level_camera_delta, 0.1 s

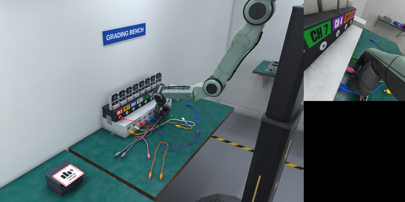R 58 840 1444, -26 97 3, 63 15 76, 6, tips 22 38 129, 24 75 130, 8 52 87, -13 48 79. Base. Camera 860, 1 45 90, 100 -2 0

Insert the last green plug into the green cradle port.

R500500500500500500501t500499500i499500500m500499501r500500500 B500500500
